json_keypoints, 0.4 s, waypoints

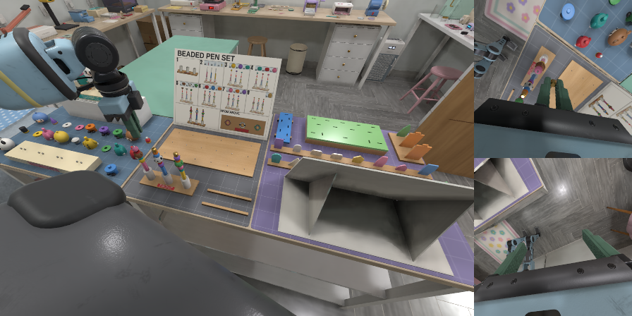R 390 -467 352, 0 0 -100, 0 -100 0, 110. L 397 489 174, -1 0 -100, 82 58 -1, 12. Base. Head 30 48. Camera 184 39 516, 58 33 -74, 50 -87 0
{"right": {"points": [390.0, -467.3, 471.9, 389.9, -402.1, 352.0, 389.9, -532.1, 351.8]}, "left": {"points": [397.8, 488.6, 294.4, 409.5, 498.0, 174.3, 383.7, 479.8, 174.5]}, "base": [0.0, 0.0, 0.000], "head": [0.521, 0.839]}

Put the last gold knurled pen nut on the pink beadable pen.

{"right": {"points": [389.6, -467.2, 472.0, 389.5, -402.1, 352.1, 389.5, -532.1, 352.0]}, "left": {"points": [363.8, 481.0, 295.5, 373.0, 490.5, 175.4, 350.9, 471.6, 175.7]}, "base": [0.0, 0.1, 0.000], "head": [0.519, 0.839]}
